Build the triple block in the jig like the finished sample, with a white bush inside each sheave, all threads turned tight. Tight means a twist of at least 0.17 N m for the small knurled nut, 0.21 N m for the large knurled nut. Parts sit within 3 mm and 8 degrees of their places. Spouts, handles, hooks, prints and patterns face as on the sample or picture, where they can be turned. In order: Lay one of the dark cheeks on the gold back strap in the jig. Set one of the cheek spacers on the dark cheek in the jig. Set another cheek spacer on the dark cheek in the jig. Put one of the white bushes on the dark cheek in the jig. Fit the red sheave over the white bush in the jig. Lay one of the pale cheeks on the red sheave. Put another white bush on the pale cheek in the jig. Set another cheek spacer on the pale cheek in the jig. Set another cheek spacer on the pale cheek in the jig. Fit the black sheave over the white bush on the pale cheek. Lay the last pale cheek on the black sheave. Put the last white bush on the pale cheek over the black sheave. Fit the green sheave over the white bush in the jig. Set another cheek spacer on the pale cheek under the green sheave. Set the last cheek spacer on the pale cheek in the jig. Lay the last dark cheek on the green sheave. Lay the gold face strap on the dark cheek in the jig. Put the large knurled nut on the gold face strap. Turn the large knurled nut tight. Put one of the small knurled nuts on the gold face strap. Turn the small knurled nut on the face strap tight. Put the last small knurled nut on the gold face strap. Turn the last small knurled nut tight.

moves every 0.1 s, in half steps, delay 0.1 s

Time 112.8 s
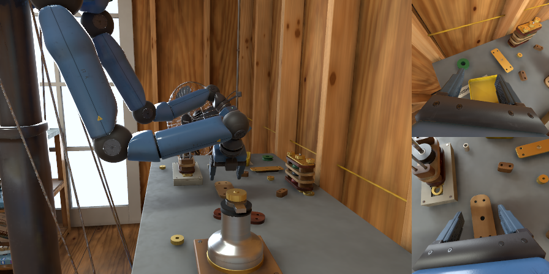C510 R515575487493582557599500513078e441535437 L543554572563569465450502413070e437530557

R500506497
R500516497
R500528500
R500536500
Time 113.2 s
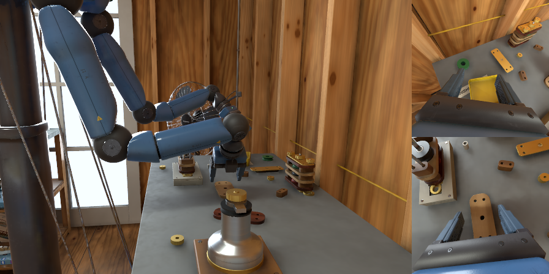C510 R515576486493582557599500513078e441536436 L543554572563569465450502413070e437530557

R500530500
R500520500
R500510500
hold
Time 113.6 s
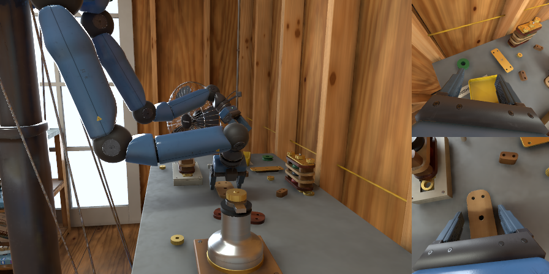C510 R515583486493582557599500513078e441536436 L543554572563569465450502413070e437530557

hold
R500498500500500500469
hold
hold
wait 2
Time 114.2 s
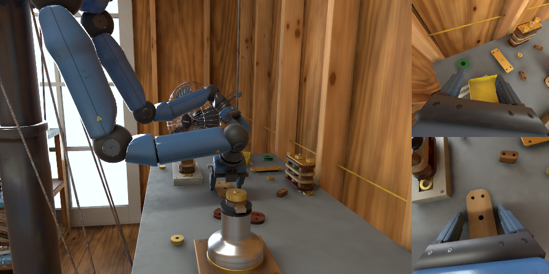C510 R515583486493582557599500513077e441536436 L543554572563569465450502413070e437530557

hold
hold
hold
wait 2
R499490499
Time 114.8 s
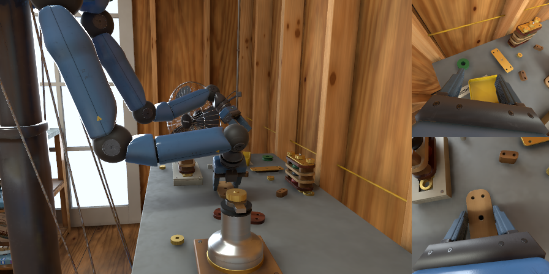C510 R515583486493582557599500513058e441536437 L543554572563569465450502413070e437530557

R499480501
R494464508
R488450519
R474440537
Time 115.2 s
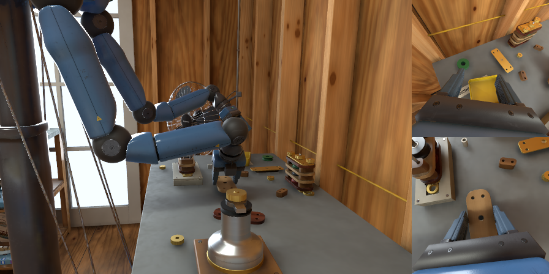C510 R514577488493582557599500513058e441536437 L543554572563569465450502413070e437530557

R461432553500500500500
R452426567
R447424576
R447430573501500501500
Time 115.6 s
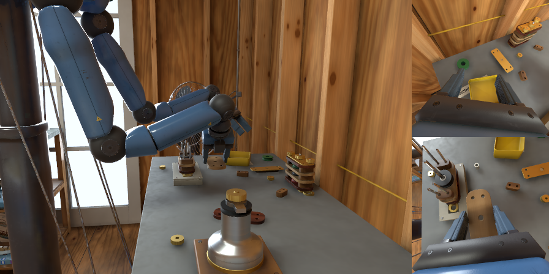C510 R505562500493582556599500512058e438536439 L543554572563569465450502413070e437530557

R454438565
R463452554
R471462542
R480472529
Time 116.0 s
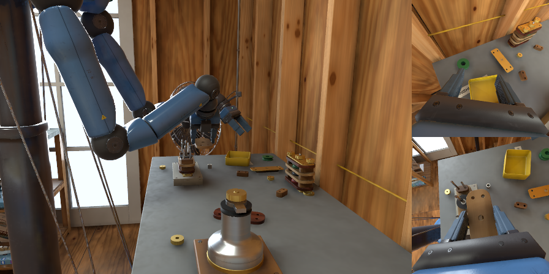C510 R496550514493582557599500512058e437536443 L543554572563569465450502413070e437530557

R488484516
R495492507
hold
hold
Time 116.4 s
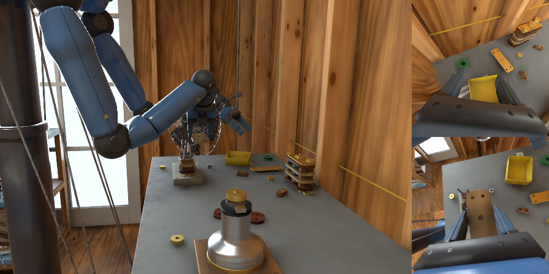C510 R493546517493582557599500512058e438535445 L543554572563569465450502413070e437530557

hold
R493500504
R487500509
R476500518
R466500525
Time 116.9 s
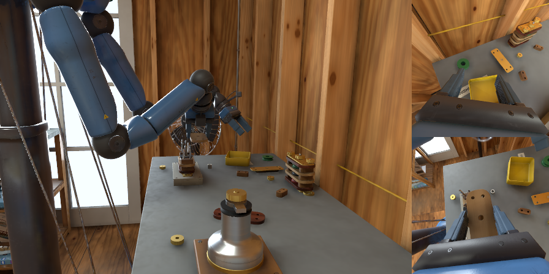C510 R491547518493582557599500512058e437536445 L543554572563569465450502413070e437530557

R460502530
R458506531
R466512525
R475516517
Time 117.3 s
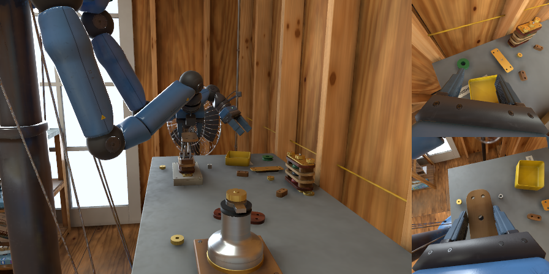C510 R482548526493582557599500512058e432537446 L543554573563569465450502413070e437530557

R488518508
R497518503
R500518500
R500518500
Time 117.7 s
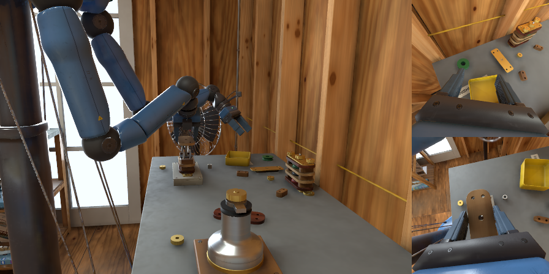C510 R481552527493582557599500512058e431537445 L543554572563569465450502413070e437530557

R500518500
R500518500
R500522497
R500526497
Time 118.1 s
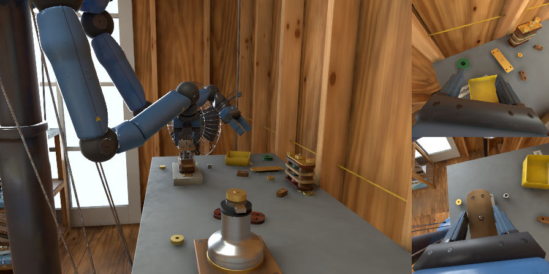C510 R480556527493582557599500512058e430537444 L543554572563569465450502413070e437530557

R500530500
R500532500
R500524500
R500514500
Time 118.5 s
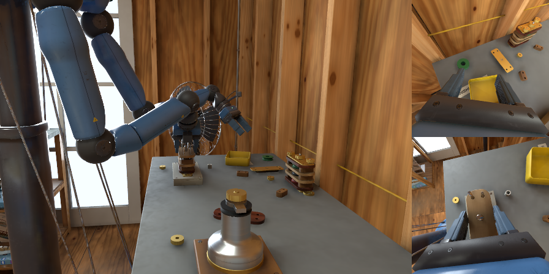C510 R481563527493582557599500512058e428538442 L543554572563569465450502413070e437530557

R499508499
hold
R500500500
hold
R500500500500500500510
R500500500500500500509
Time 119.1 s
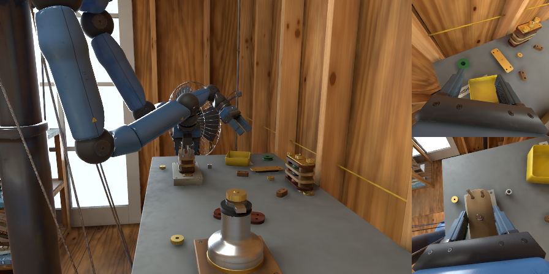C510 R481564527493582557599500512058e428538442 L543554572563569465450502413070e437530557

hold
hold
hold
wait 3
R500490500
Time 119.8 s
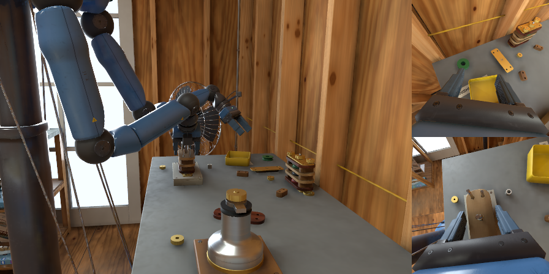C510 R481564527493582557599500512067e428538442 L543554572563569465450502413070e437530557

R500480500
R500464500
R501446501500500500472
R507430507500498500500
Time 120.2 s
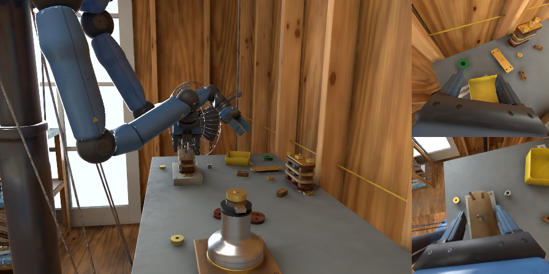C510 R481560527493582557599500512067e429538442 L543554572563569465450502413070e437530557

R517428519503494500500
R545458545507490502500
R569500569511484504500
R576536574514480504500
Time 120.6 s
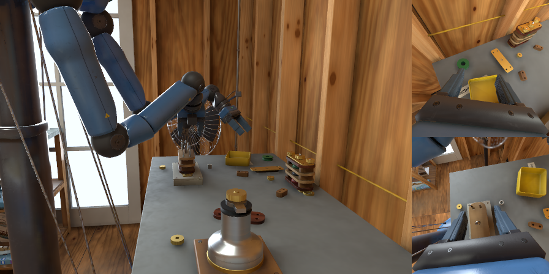C510 R486547532490580559599500516054e438535450 L543553572563569465450502413070e437530557

R568562565514478504500
R547578544513480502500
R528584526511484501500
R513576512508490501500
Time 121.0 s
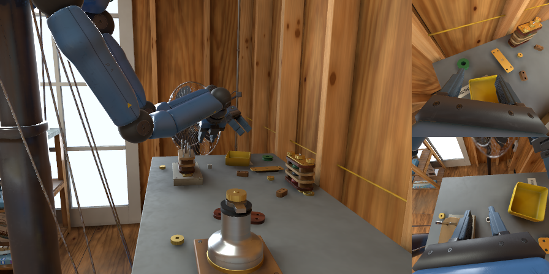C510 R501561547476573564594501534039e453526460 L543554573563569465450502413070e437530557

R505562503506494500500
R500544500
R500526500501498499500
R500512500
